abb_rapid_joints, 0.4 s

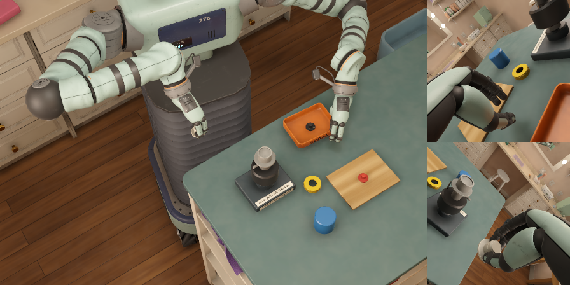R joints 108 63 -73 141 -138 102 -117, 374 -83 230, 0 0 -100, 99 17 0, 13, tips 13 26 104, 19 53 105, 4 51 105. L joints 6 57 1 129 78 -73 38, 427 275 72, 12 -20 -97, -92 34 -18, 22, tips 12 -22 104, 18 -56 106, 4 -57 105. Torso joints 242. Camera 1239 -251 1565, -51 12 -85, 34 94 -7
T_ROB_R: MoveAbsJ [107.8,63.1,-72.7,140.6,-137.6,101.9,-116.9], vmax, fine, tool0;
T_ROB_R: g_MoveTo 13.4;
T_ROB_R: Set_thumb [13.2,25.9,104.2];
T_ROB_R: Set_index [18.5,52.8,104.9];
T_ROB_R: Set_middle [3.6,51.0,105.3];
T_ROB_L: MoveAbsJ [5.9,56.7,1.4,129.3,78.0,-73.2,37.8], vmax, fine, tool0;
T_ROB_L: g_MoveTo 22.1;
T_ROB_L: Set_thumb [12.5,-21.8,104.4];
T_ROB_L: Set_index [17.6,-56.3,105.7];
T_ROB_L: Set_middle [3.6,-56.6,105.2];
Set_torso [241.7];

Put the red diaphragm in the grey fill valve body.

T_ROB_R: MoveAbsJ [107.8,63.1,-72.6,140.7,-137.5,101.9,-116.9], vmax, fine, tool0;
T_ROB_R: g_MoveTo 0.5;
T_ROB_R: Set_thumb [14.7,37.9,100.3];
T_ROB_R: Set_index [17.3,44.8,103.0];
T_ROB_R: Set_middle [3.3,47.2,103.7];
T_ROB_L: MoveAbsJ [17.4,55.7,-6.7,125.1,68.0,-86.5,62.8], vmax, fine, tool0;
T_ROB_L: g_MoveTo 22.2;
T_ROB_L: Set_thumb [12.6,-21.6,104.4];
T_ROB_L: Set_index [17.6,-56.0,105.6];
T_ROB_L: Set_middle [3.7,-56.3,105.1];
